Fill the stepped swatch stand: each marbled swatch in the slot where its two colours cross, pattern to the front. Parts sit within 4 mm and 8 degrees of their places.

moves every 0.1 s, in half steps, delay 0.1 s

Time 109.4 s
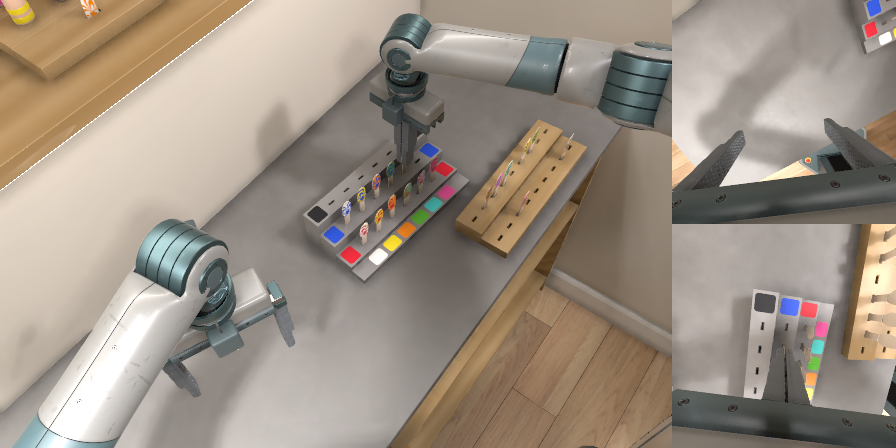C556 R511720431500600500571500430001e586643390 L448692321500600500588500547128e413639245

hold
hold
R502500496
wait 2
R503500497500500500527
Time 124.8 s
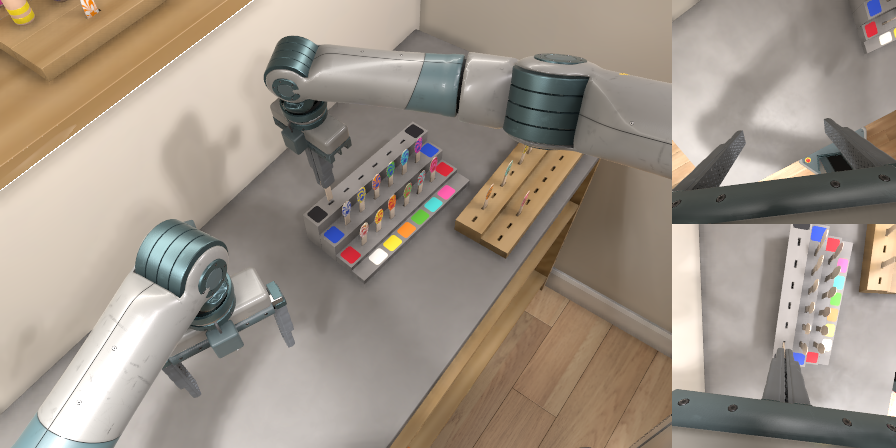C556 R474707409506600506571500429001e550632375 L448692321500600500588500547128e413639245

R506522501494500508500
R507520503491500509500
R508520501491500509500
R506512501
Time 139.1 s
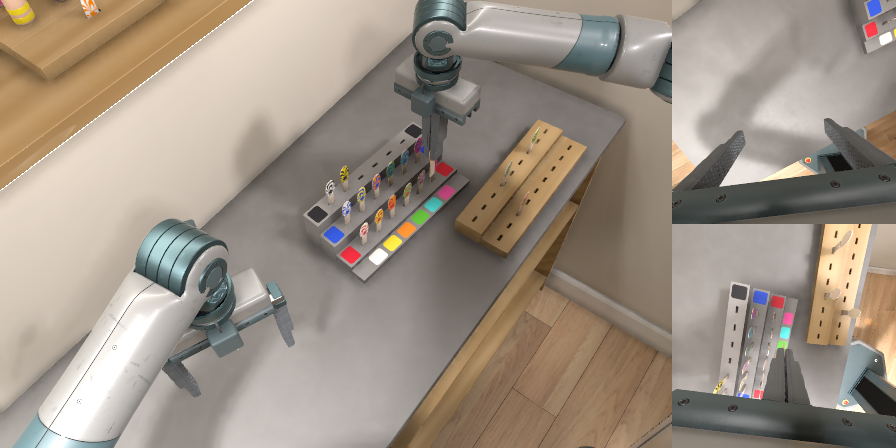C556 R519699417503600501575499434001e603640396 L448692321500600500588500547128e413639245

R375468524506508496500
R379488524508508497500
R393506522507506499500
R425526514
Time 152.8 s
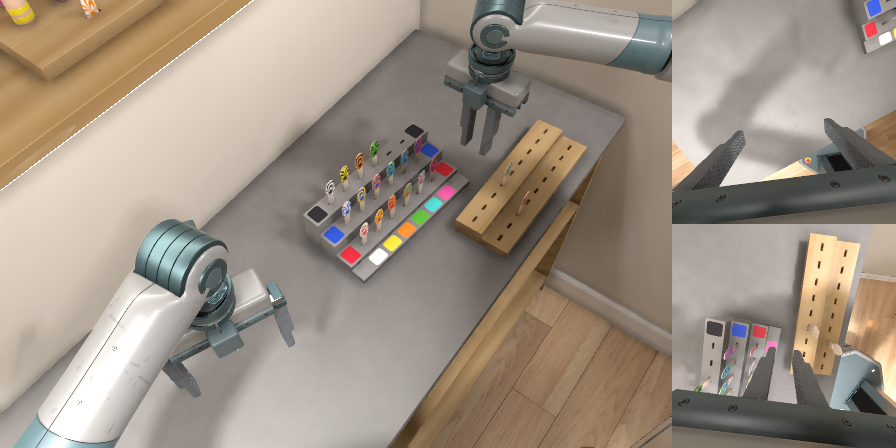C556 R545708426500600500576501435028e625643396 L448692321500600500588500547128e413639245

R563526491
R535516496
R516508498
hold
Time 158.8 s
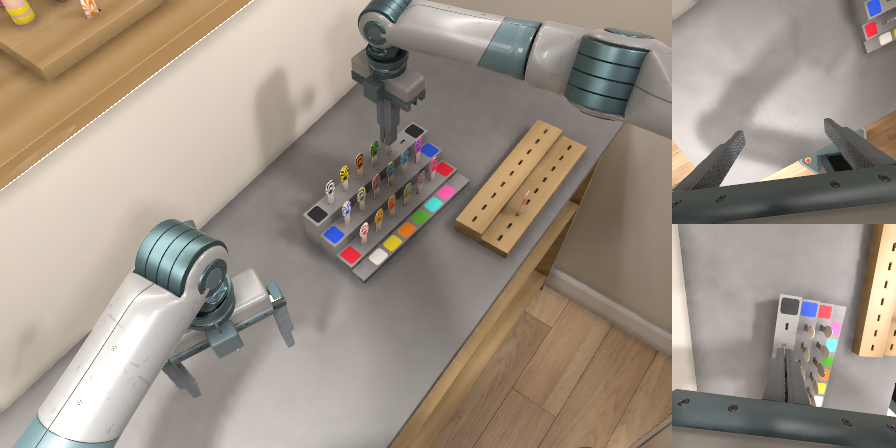C556 R503713438500600500571500429001e573636389 L448692321500600500588500547128e413639245

R504498500500500500527
hold
hold
hold
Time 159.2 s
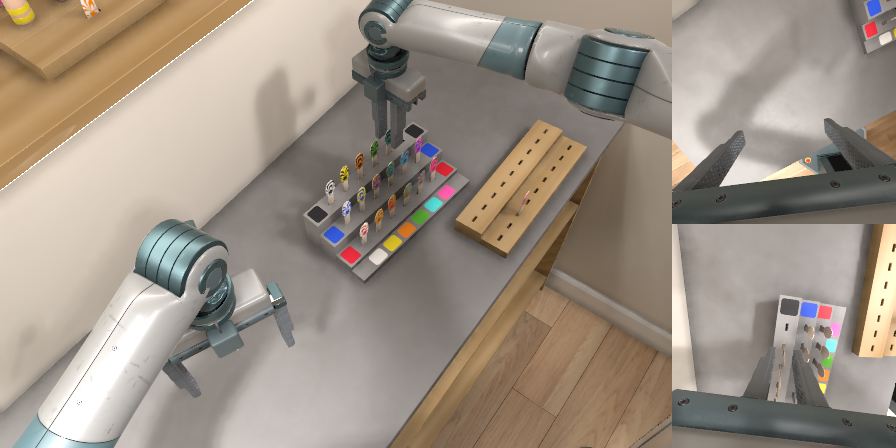C556 R504713438500600500571500429028e573635389 L448692321500600500588500547128e413639245

R503484497
R503460497e502478510
R511444494
R525444487
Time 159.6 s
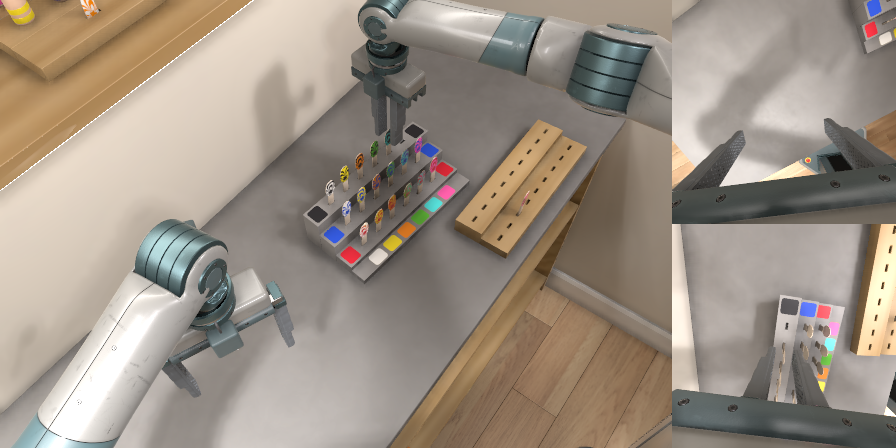C556 R503710438500600500571500429028e574635389 L448692321500600500588500547128e413639245

R552462473499498502500
R582478460499496502500
R606494449498494499500
R620504443498494499500
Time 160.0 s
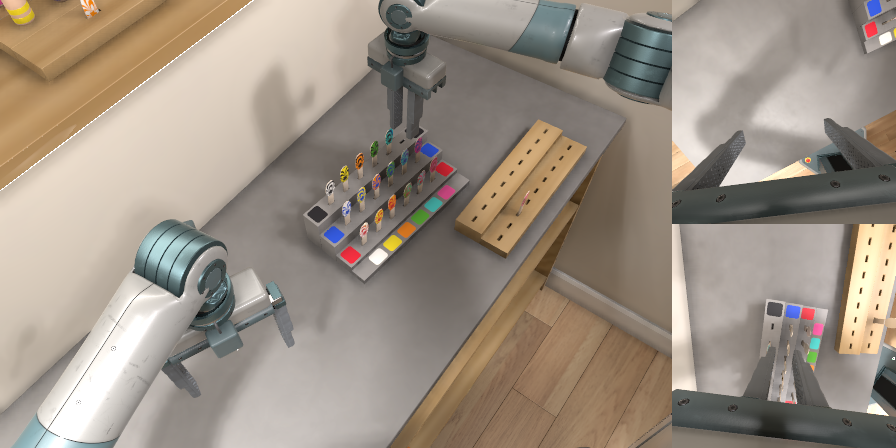C556 R513703433499600501572501430028e587635394 L448692321500600500588500547128e413639245

R627512439498494499500
R627516437498494499500
R627518437498494499500
R627522437498494499500
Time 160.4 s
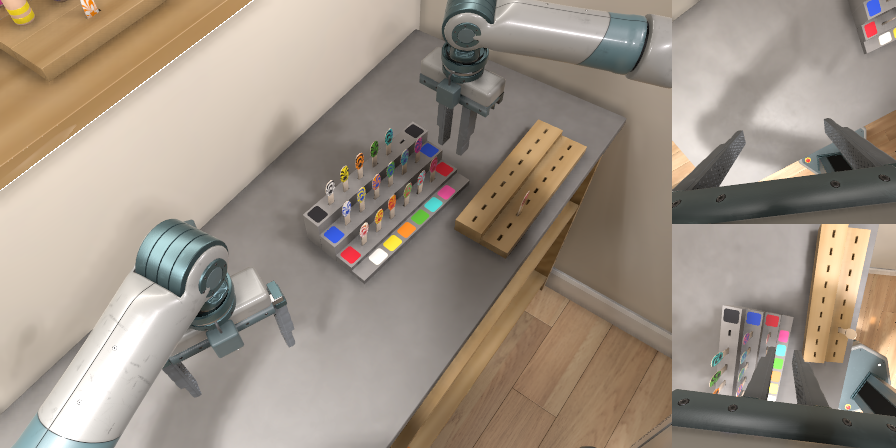C556 R534705423500600501574501433028e612642396 L448692321500600500588500547128e413639245

R625524438498494499500e626510483
R619528442496494498500
R602528450
R577532460
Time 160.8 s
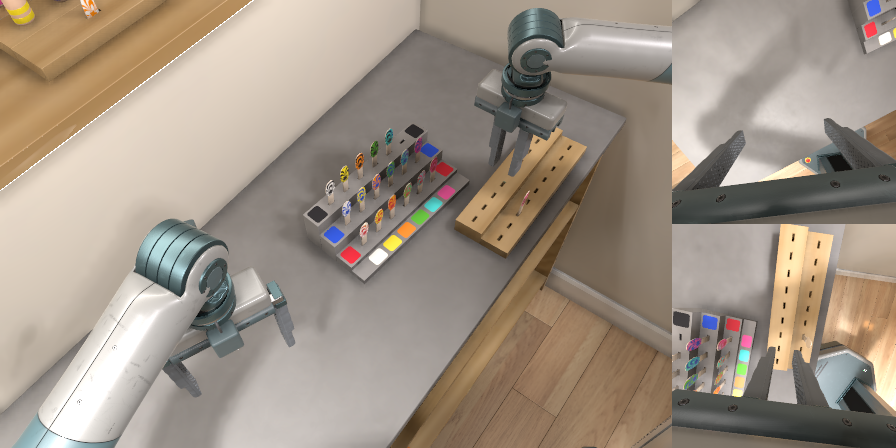C556 R555709413500600501577501436028e636645393 L448692321500600500588500547128e413639245

R548524476497498501500
R523514488
R509504495
hold
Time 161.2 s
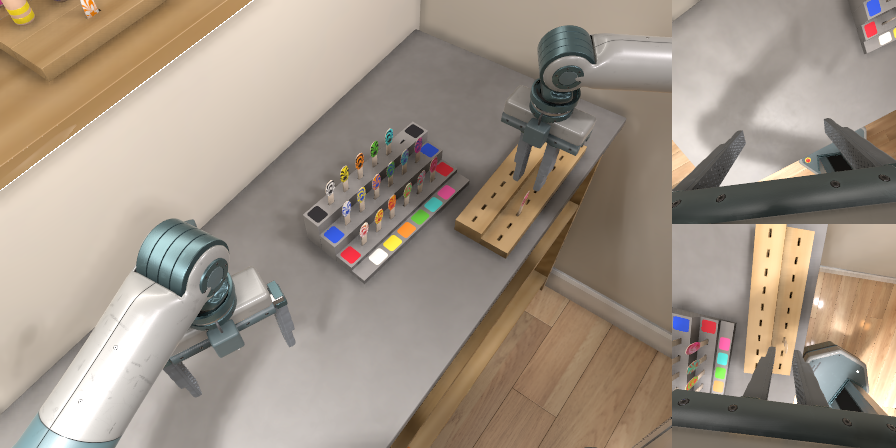C556 R563713409499600499577500437028e647646390 L448692321500600500588500547128e413639245

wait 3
R501498498
hold
hold
R500528500
R498558499
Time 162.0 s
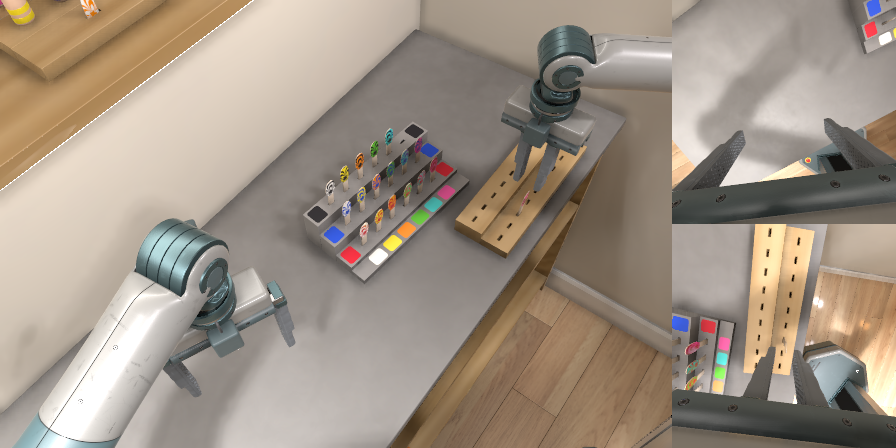C556 R563714409500600499577500437028e647646390 L448692321500600500588500547128e413639245

R499576497
R501568498
R501542498
hold
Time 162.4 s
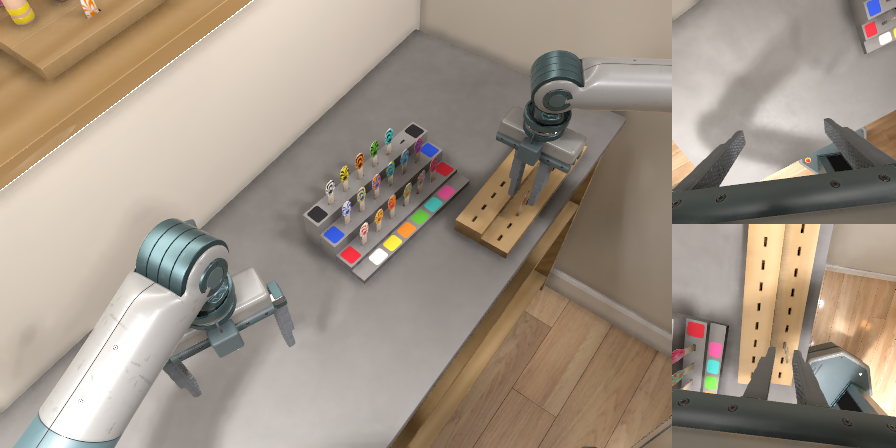C556 R563726409500600499577499437028e645650388 L448692321500600500588500547128e413639245

hold
R503498499
hold
R503498499500500500472
hold
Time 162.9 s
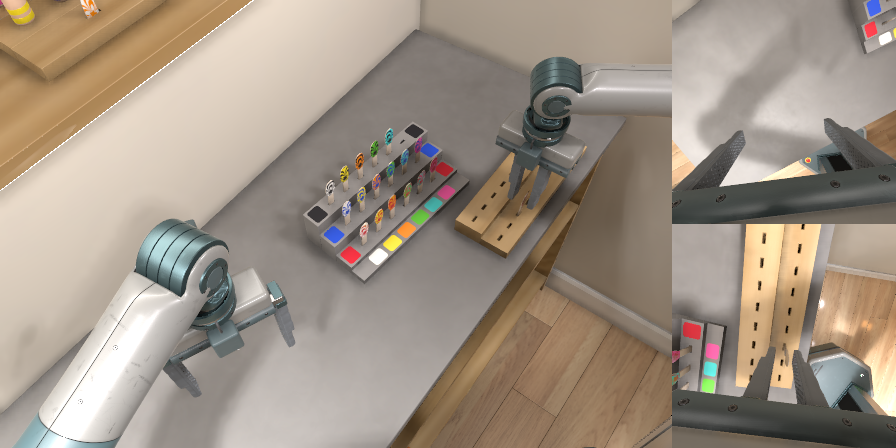C556 R563727409500600499577500437028e645651387 L448692321500600500588500547128e413639245

hold
hold
R501494498
R500478500
R500456500
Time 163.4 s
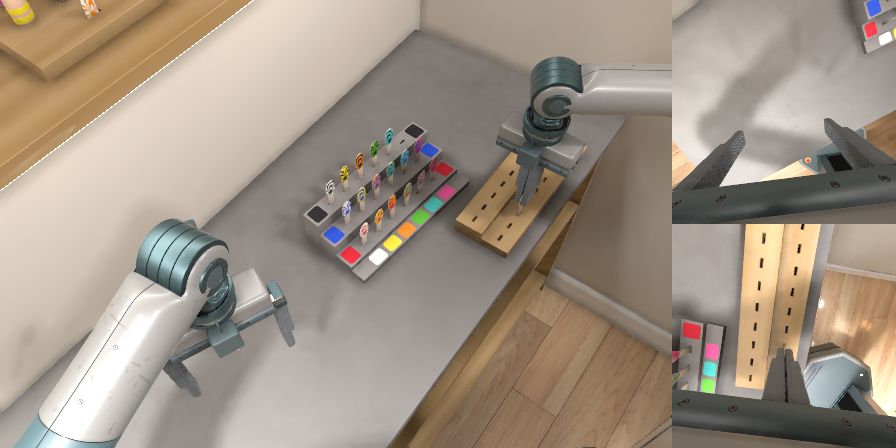C556 R563727409500600499577499437001e645651387 L448692321500600500588500547128e413639245

R491440505
R479432512502500501500
R456432529
R435434545501502498500
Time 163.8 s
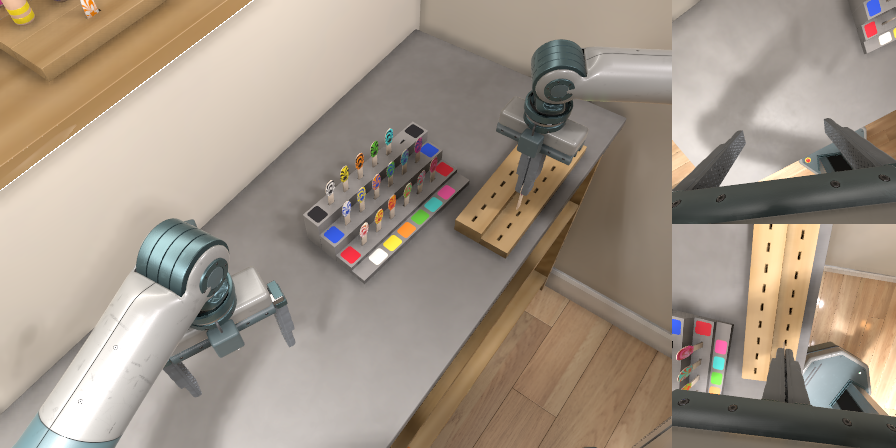C556 R562718410500600499577500437001e645648389 L448692321500600500588500547128e413639245

R418436555501502498500
R407440559503504497500
R405442560505506498500
R404446562506506496500
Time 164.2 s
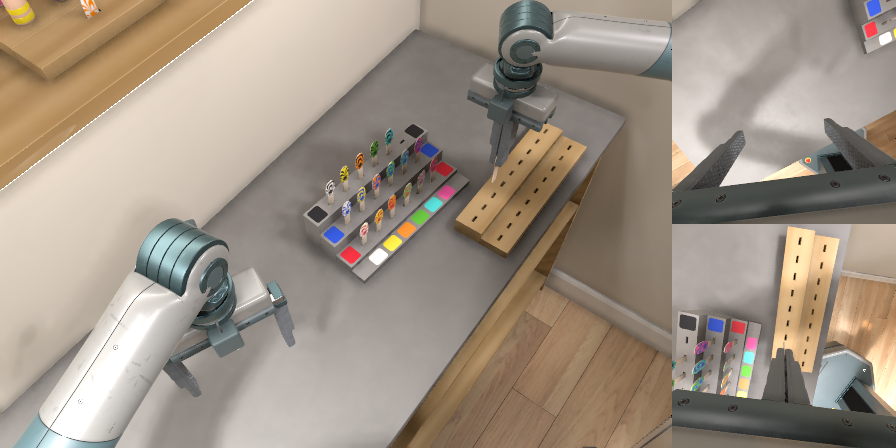C556 R549707419501600500577499436001e630643395 L448692321500600500588500547128e413639245

R403450564506506496500
R400456565506506496500
R400464566506506496500
R400472566506506496500
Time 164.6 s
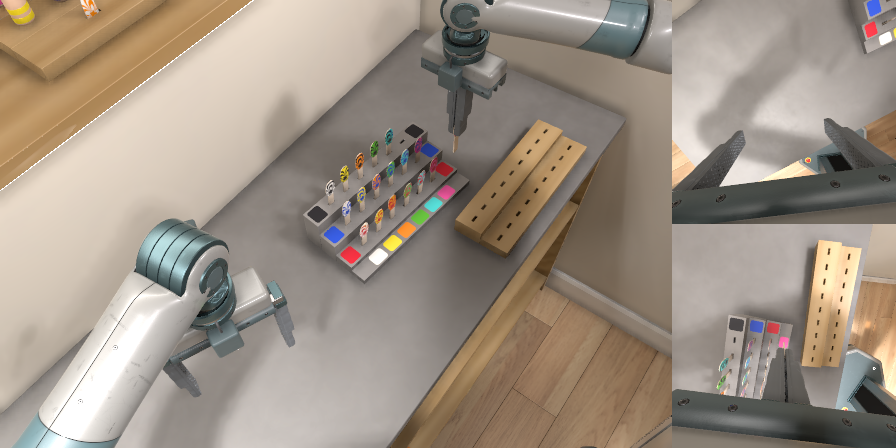C556 R531699430503600502574499433001e608637398 L448692321500600500588500547128e413639245

R407488561506506496500
R418506555507506499500
R443526538
R470534524
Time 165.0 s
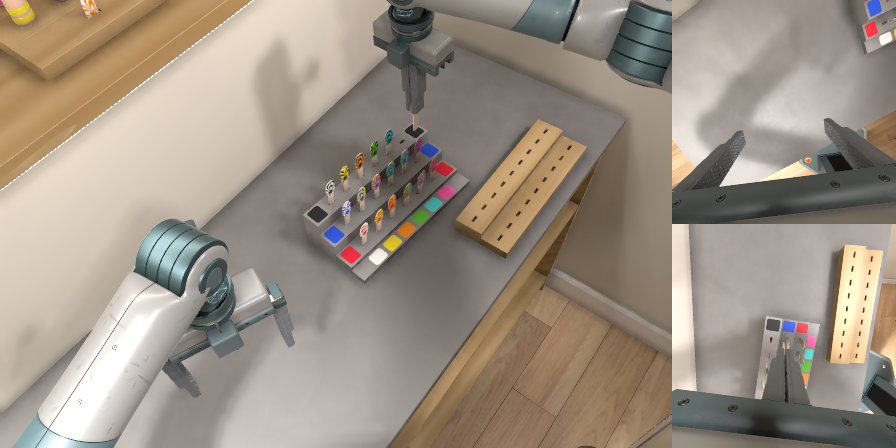C556 R514696441506600504571498430001e584629396 L448692321500600500588500547128e413639245

R491528511
R500514504502500501500
hold
hold
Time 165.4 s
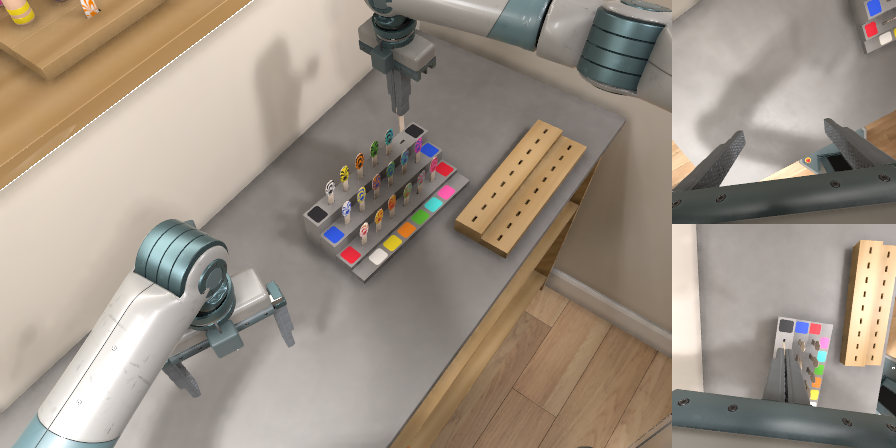C556 R509701445506600505571500429001e576629393 L448692321500600500588500547128e413639245

R503498497
R503502497
R506518496
R506536496
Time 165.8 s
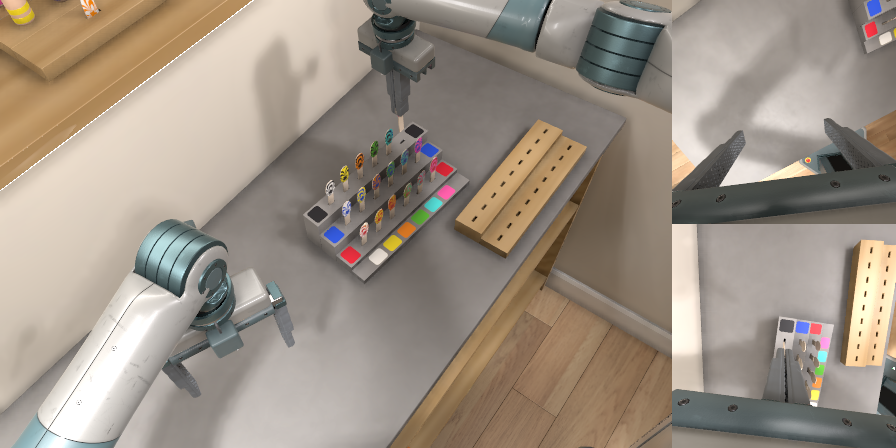C556 R509701445506600506571500429001e576629393 L448692321500600500588500547128e413639245

R506542496
R505538498
R504530500497500503500
R506524501494500508500
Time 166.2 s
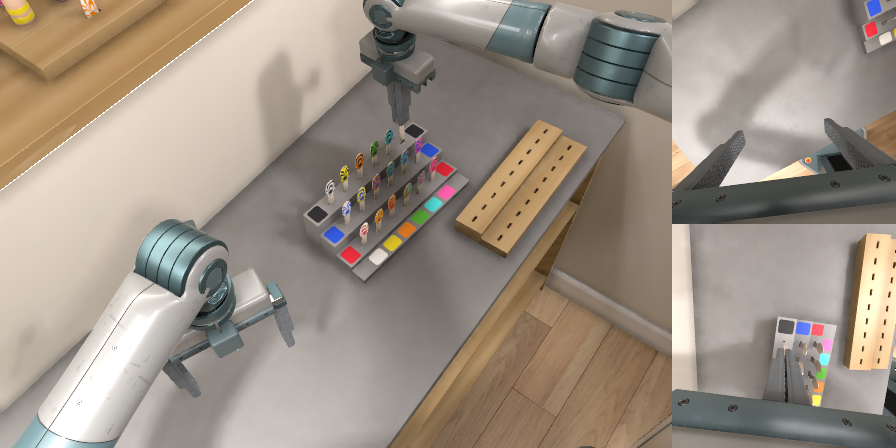C556 R510708444506600506571500429001e575632391 L448692321500600500588500547128e413639245

R506520501491500511500
R508520501491500509500
R506514501495500506500
hold
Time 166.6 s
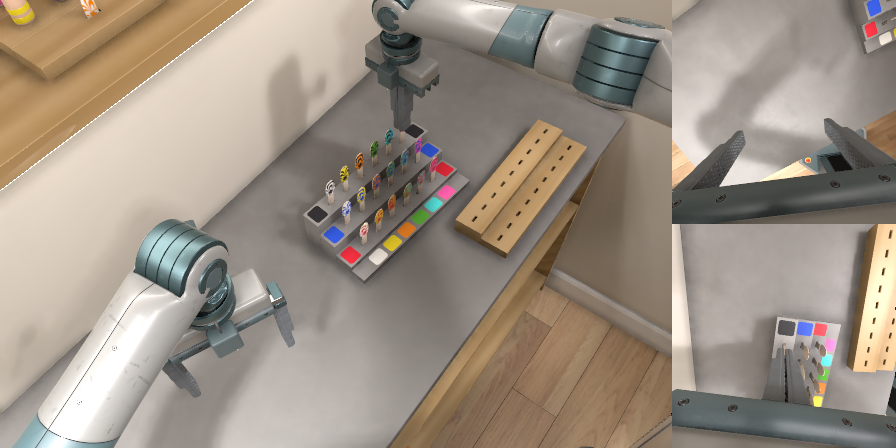C556 R510712445501600501571500429001e575633391 L448692321500600500588500547128e413639245

hold
hold
hold
R503498497500500500538
